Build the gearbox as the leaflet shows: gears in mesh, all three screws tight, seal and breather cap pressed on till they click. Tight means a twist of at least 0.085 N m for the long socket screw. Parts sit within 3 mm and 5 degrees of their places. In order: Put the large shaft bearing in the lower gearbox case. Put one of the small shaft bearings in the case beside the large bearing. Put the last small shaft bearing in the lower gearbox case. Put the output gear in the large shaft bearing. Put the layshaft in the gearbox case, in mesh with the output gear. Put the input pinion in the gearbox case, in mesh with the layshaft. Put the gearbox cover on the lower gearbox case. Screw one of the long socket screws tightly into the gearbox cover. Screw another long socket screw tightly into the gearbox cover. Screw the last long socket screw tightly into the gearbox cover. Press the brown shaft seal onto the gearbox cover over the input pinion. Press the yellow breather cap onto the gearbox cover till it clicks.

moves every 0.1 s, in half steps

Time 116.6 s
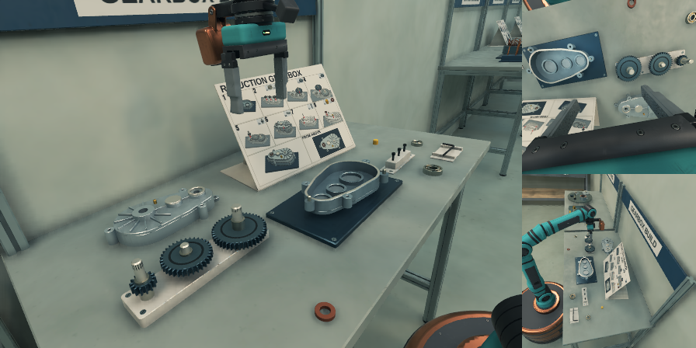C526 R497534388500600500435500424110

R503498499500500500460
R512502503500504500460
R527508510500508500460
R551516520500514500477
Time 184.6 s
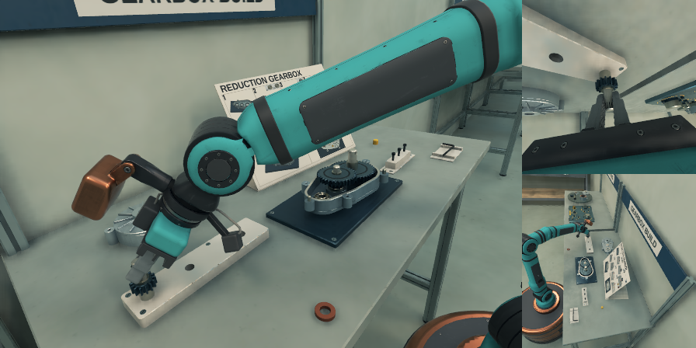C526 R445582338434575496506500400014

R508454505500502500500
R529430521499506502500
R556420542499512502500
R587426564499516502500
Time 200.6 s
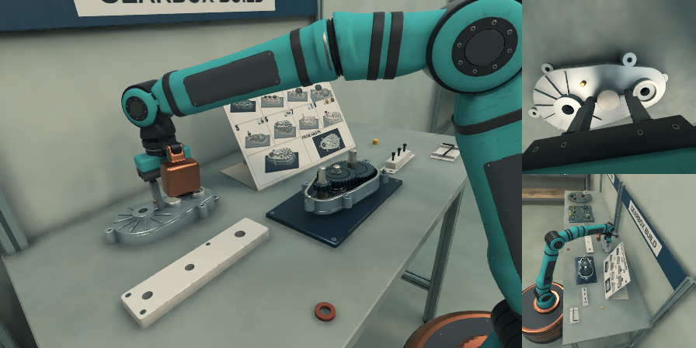C526 R441591404501600500580500560050

R503496499499500502460
R503496499500500500490
R503494499500500500490
R503486499500500500490
R503474499
R504462500500510500500
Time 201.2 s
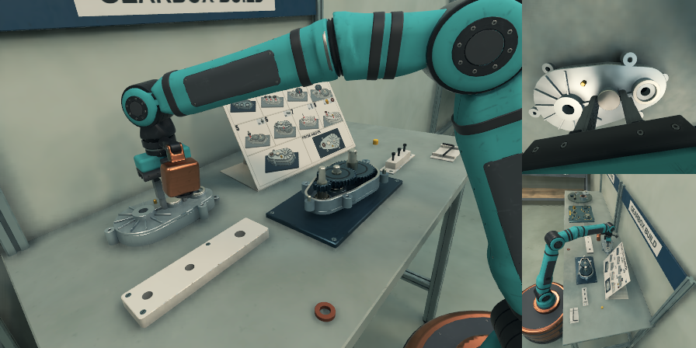C526 R441590404501600500580499560038

R503452499501522503500
R504448500501532503500
R503444499500538504500
R504442500499538502500
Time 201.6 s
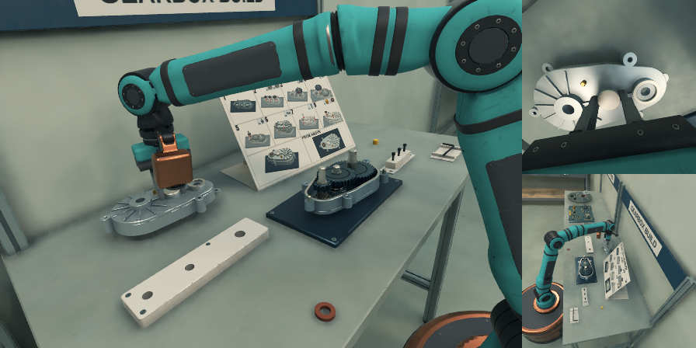C526 R441584404501600501587499549038

R504440500499540502500
R506436502499538502500
R506436502499538502500
R509430501499538502500
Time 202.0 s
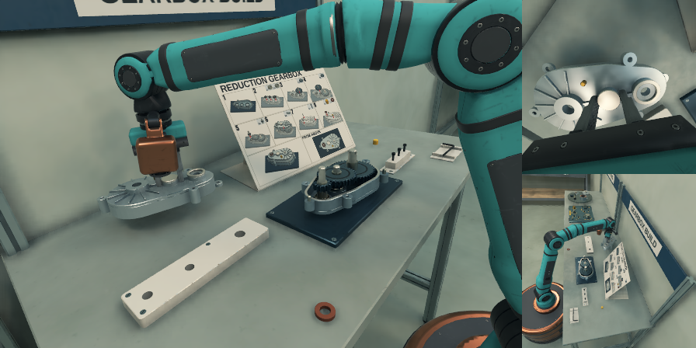C526 R442576404501600500596499529038

R512426500499540502500
R514420500501540503500
R516418501501540503500
R521416501501538503500
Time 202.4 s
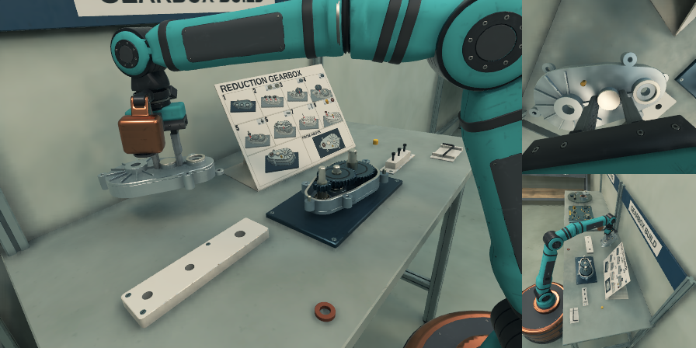C526 R443565404501600500600499507038

R523418501499538502500
R528420501499538502500
R532422501499540502500
R538424503501540503500
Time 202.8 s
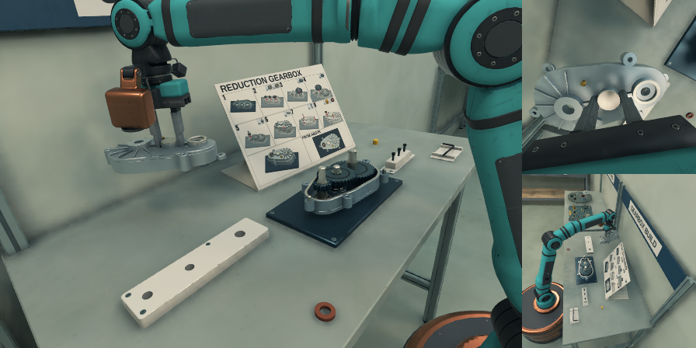C526 R447554404501600500599499486038

R543426503501540503500
R550430503501538503500
R556434502501538503500
R561442501500538500500
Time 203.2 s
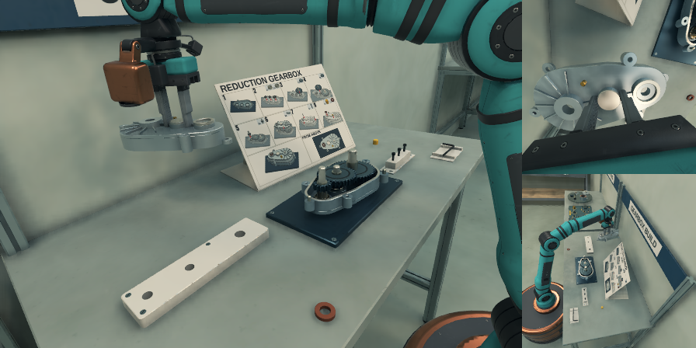C526 R454544405500600500594500465038

R566450501500540500500
R570458502502540501500
R573466504501540503500
R578472504501538503500
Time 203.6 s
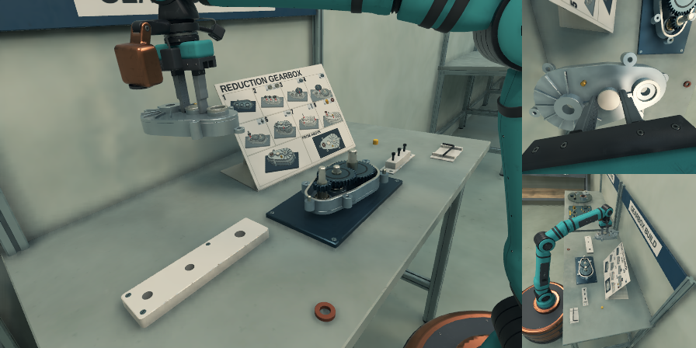C526 R464538405501600500584499445038

R579478505501538503500
R581484503502538501500
R581488503502538501500
R581490503500538500500
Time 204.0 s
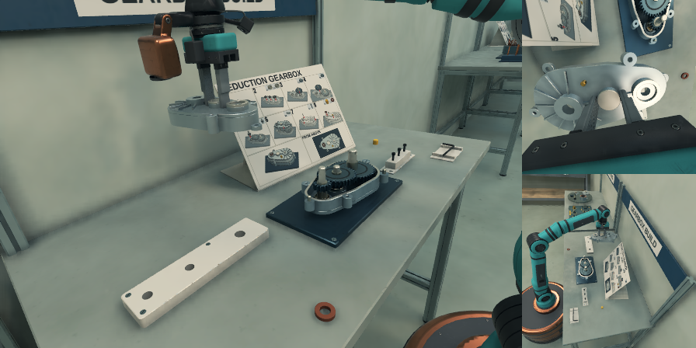C526 R476536405500600500570500429038

R581492503500540500500
R579492505500540500500
R579492502502540501500
R581492503502538501500
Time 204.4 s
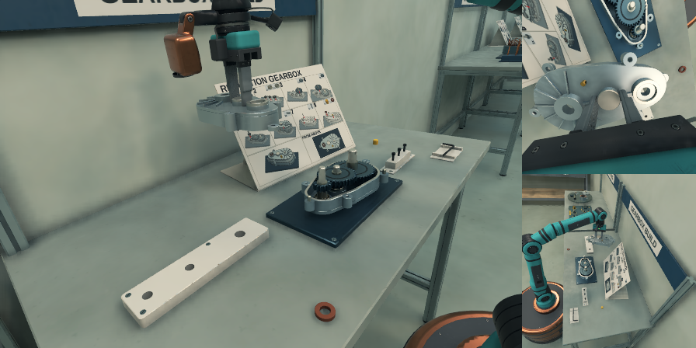C526 R488536406500600499553499415038

R581490503502538501500
R581490503502538501500
R581492503502540501500
R581494503502540501500
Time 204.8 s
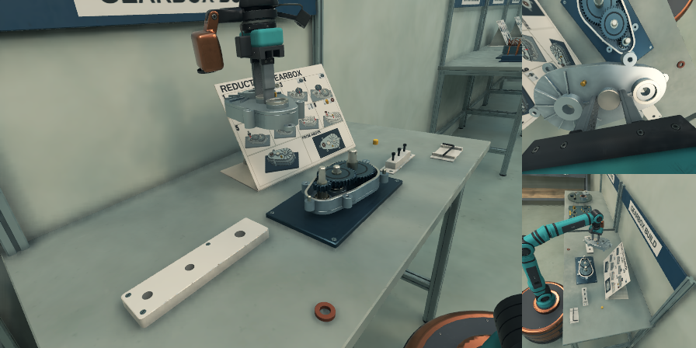C526 R500536406500600499534499406038

R581496503502540501500
R579498502502538501500
R579498502502538501500
R576504503502538501500
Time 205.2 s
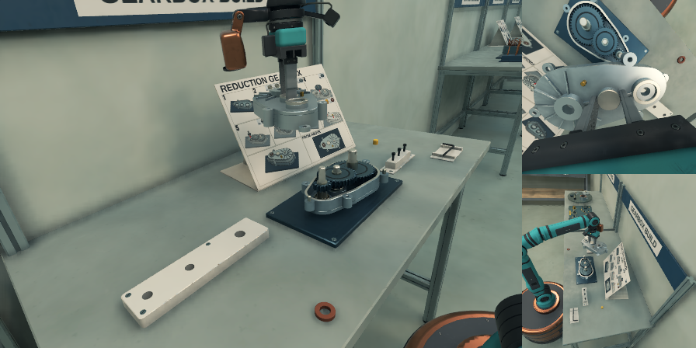C526 R512537407500600499512499401038

R576508503503538499500
R572512503501540498500
R569516503501540498500
R563522502500540500500
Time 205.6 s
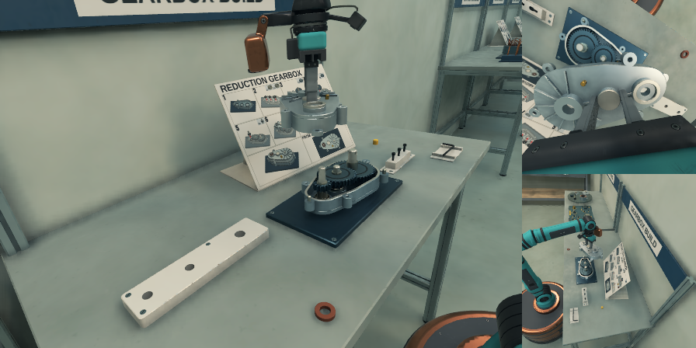C526 R523540407500600499490499400038

R556526502502538501500
R549532500503538499500
R542534501503538499500
R535536501501540498500
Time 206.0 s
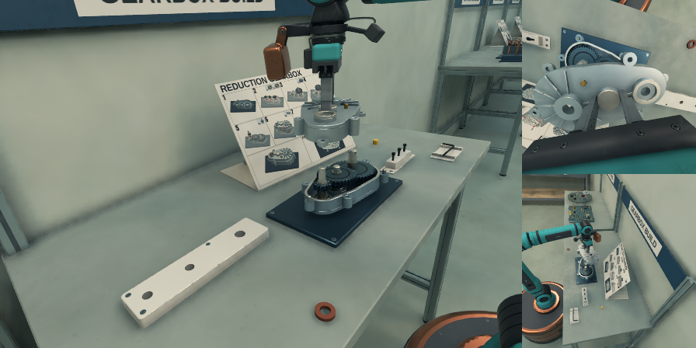C526 R531545407499600499469499405038

R531538500501540498500
R523536501503540499500
R519538500503538499500
R513536499503538499500
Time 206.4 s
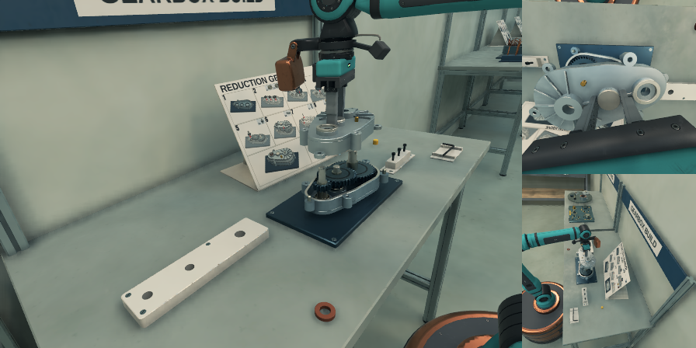C526 R535552408500600499449499414038

R510534499500538500500
R506534499500534500500
R504534500500528500500
R503524499
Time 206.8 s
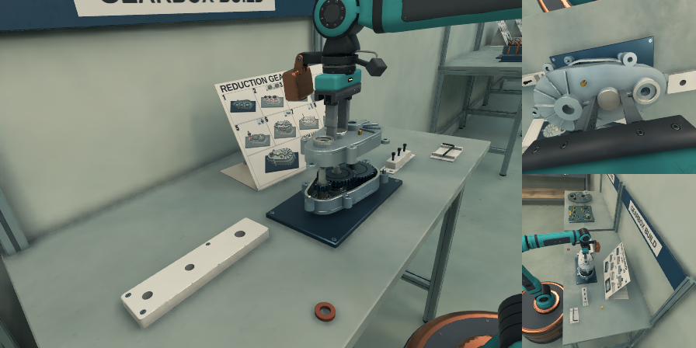C526 R536559408499600499434499425038

R503512499501510498500
hold
R503494499
R503492499503500499500
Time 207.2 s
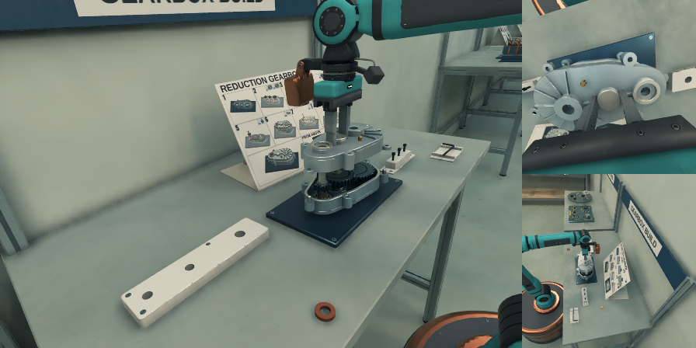C526 R536561408499600499430499428038

hold
hold
R502506497501500498500
R500520496
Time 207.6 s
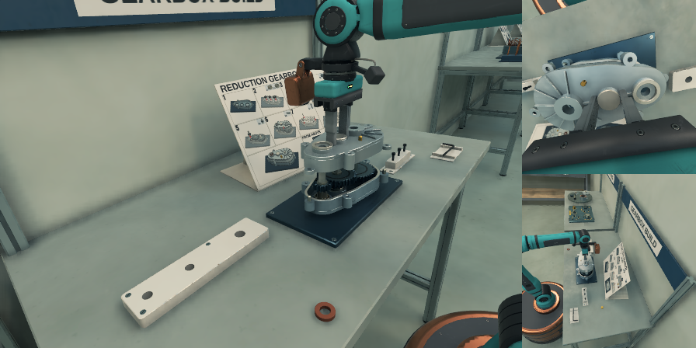C526 R536561408499600500431499428038

R500526496
R502520497
R501510498
hold
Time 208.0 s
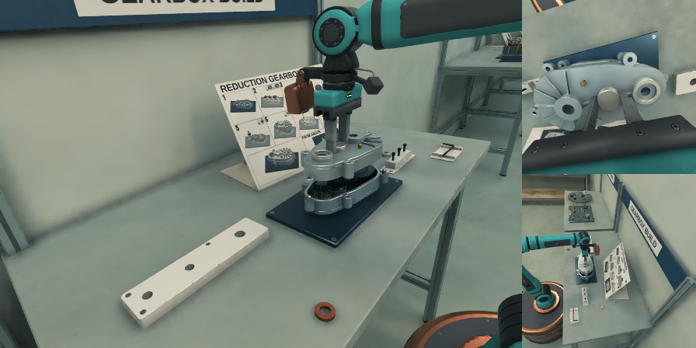C526 R536566407500600500431499428038

R501498498
hold
R503496499
R503494499
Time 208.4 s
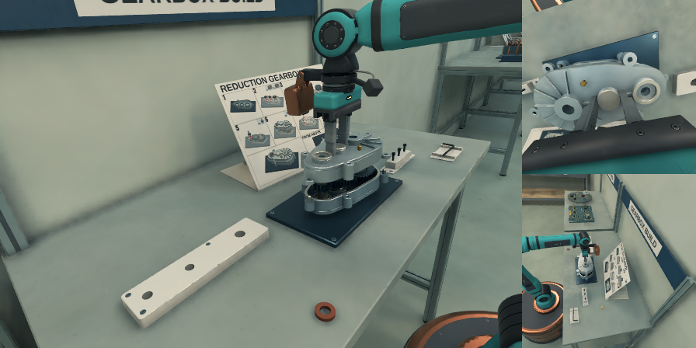C526 R536567407500600500431499428038

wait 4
R501494498
hold
hold
R501496498
R503500499503498499500
R502504501
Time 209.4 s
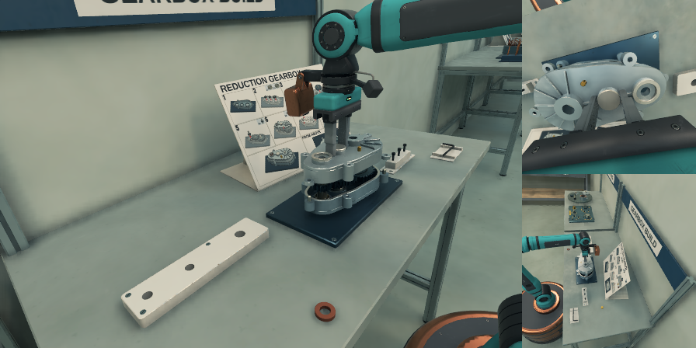C526 R536567407500600500431500428038

R502506501
R502508501501500498500
R503508499
R503508499
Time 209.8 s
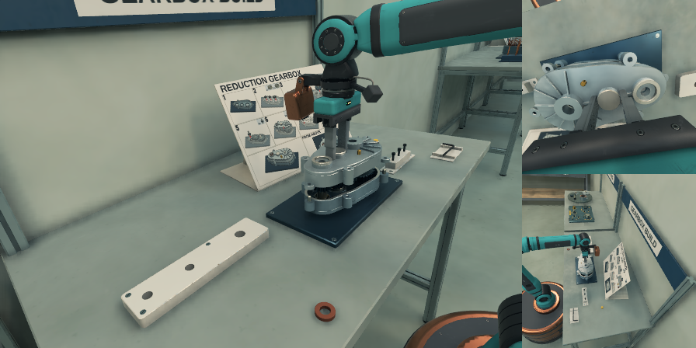C526 R536570407500600500431500428038

R501508498
R501508498
R501510498
R501512498
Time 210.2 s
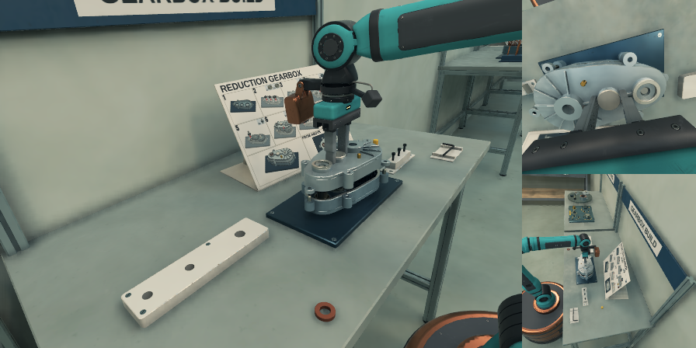C526 R536572407500600500431500428038

R501510498
R501508498
R501508498
R501508498
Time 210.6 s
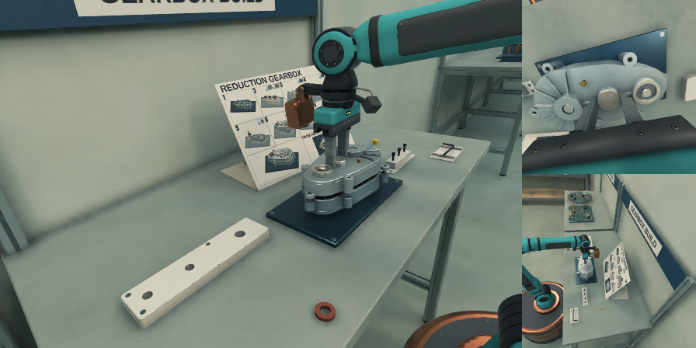C526 R536575407500600500431500428038

R501508498
R501510498
R501516498
R501490498
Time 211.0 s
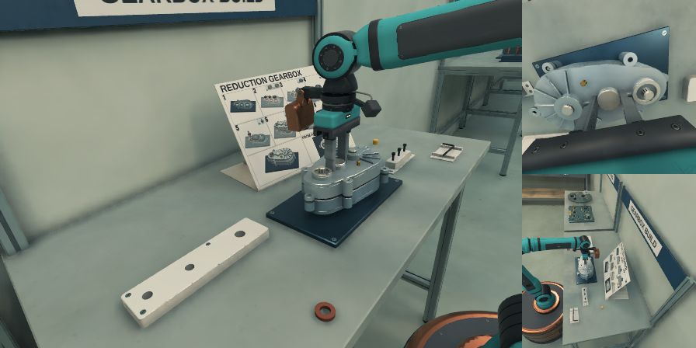C526 R536577407500600500431500428038

hold
hold
hold
hold
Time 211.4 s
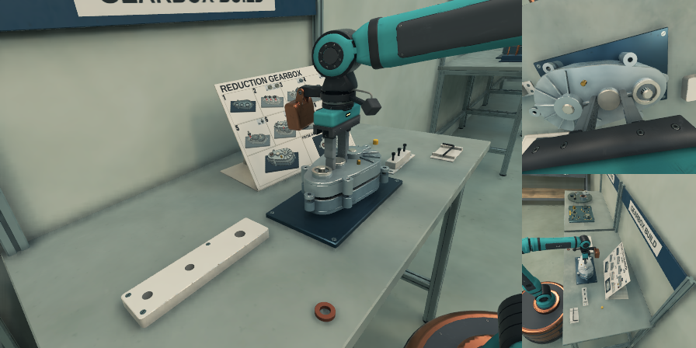C526 R536575407500600500431500428038

hold
R501492498
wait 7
R501498498500500500515
R501498498500500500508
hold
R503490499
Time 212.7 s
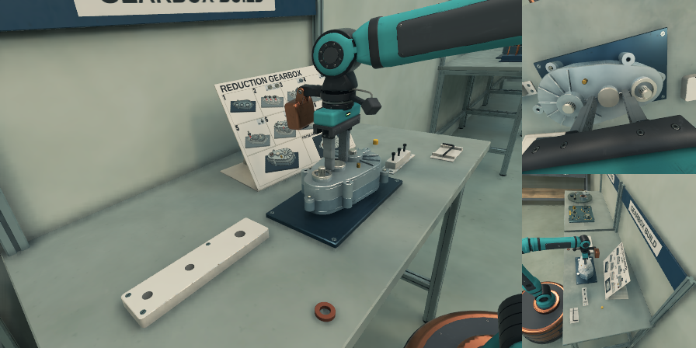C526 R536575407500600500431500428046

R503474499
R503462499
R501460498
R501466498
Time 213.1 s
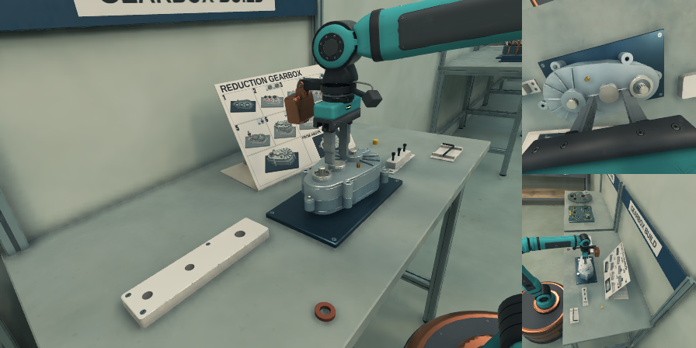C526 R536571407500600500431500428046

R501474498
R501482498
hold
hold
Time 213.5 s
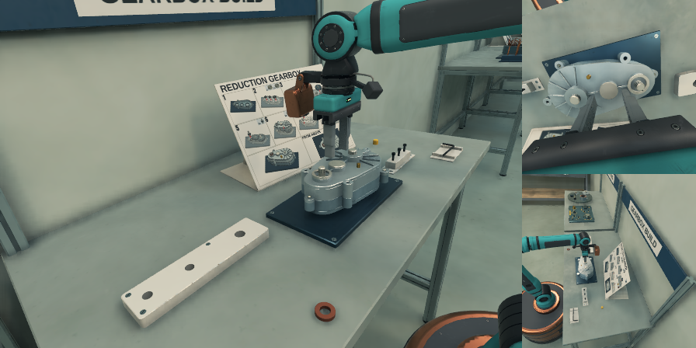C526 R536568407500600500431500428046

hold
R530498509500500500461
R558498517
R582498523
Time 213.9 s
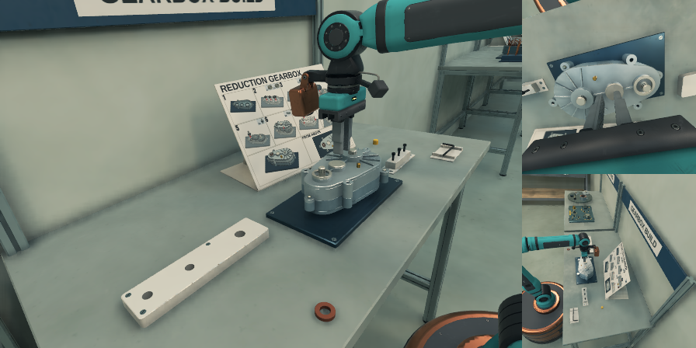C526 R540568409500600500431500428008

R590498526
R592498527
R589498528
R573498523
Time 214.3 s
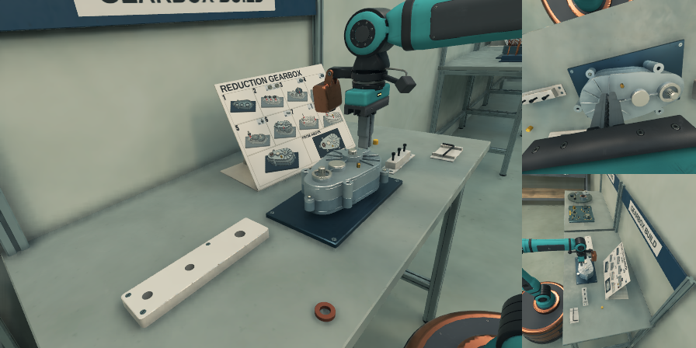C526 R554567413500600500431500428004

R554498515
R531500508
hold
hold
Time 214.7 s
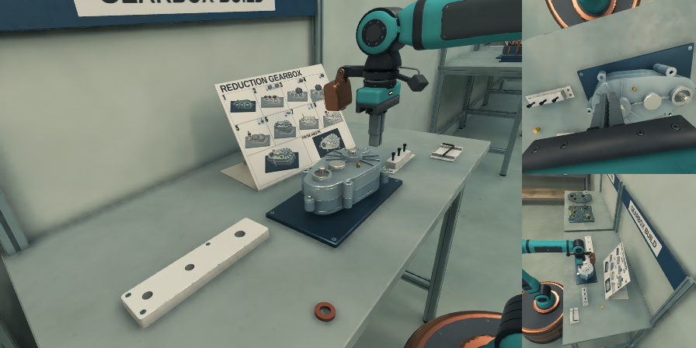C526 R559568414500600500431500428004

hold
hold
R501528498
R501554498
R501560498
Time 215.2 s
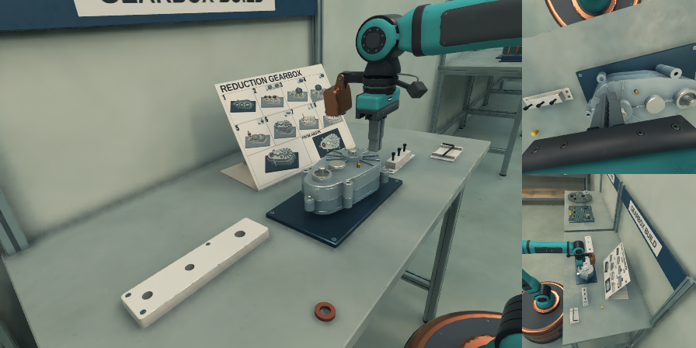C526 R559572414501600500431500428004

R503544499
R503524499
R503516499
R501512498
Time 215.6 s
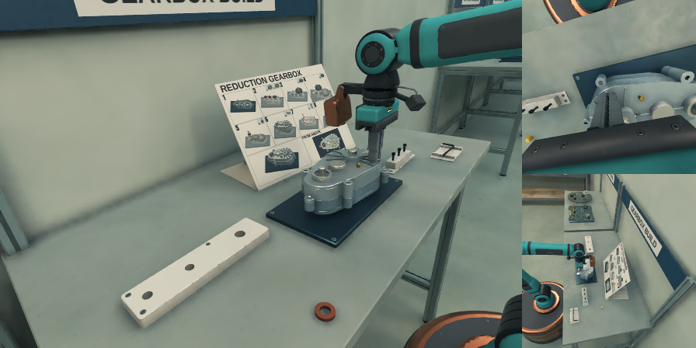C526 R559577414501600500431500428004

R501512498
hold
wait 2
R501492498500498500520
R502476501500494500500
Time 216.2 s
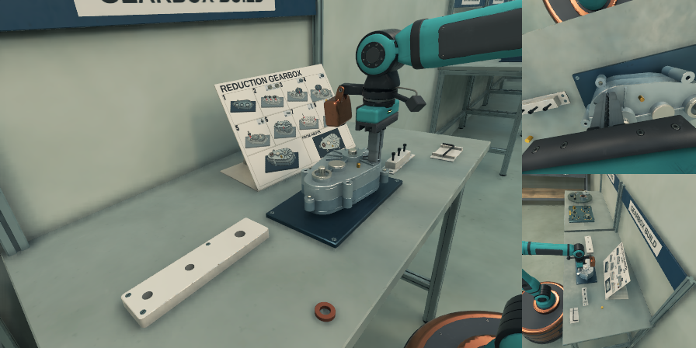C526 R559577415500600500431500428014

R508462510500484500500
R520454524502472501500
R534464540500460500500
R544476554500456500500
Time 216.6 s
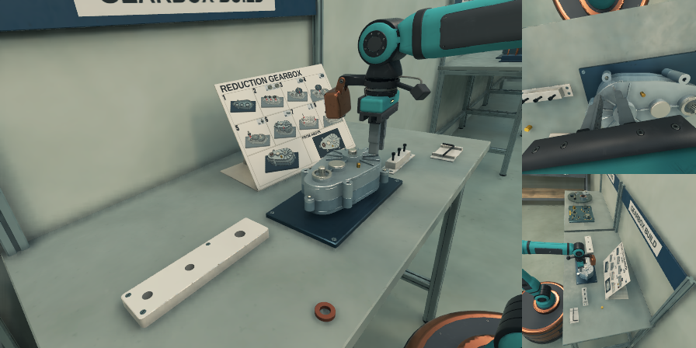C526 R561572417500600500440500420024

R551490565500454500500
R553500569500454500500
R555508570500454500500
R555512570501454498500
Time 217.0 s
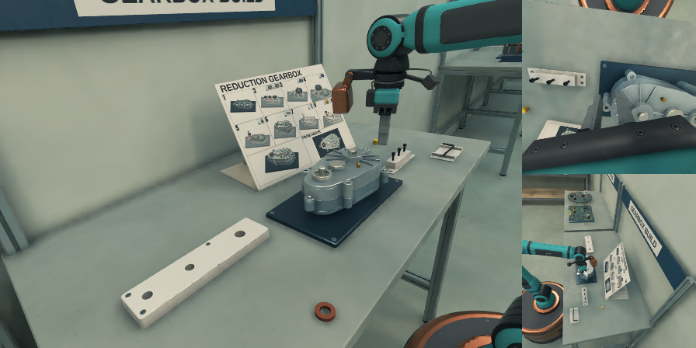C526 R569571428499600500462500408024

R555514570501454498500
R554516567503454499500
R550520563502454501500
R546524558500454500500
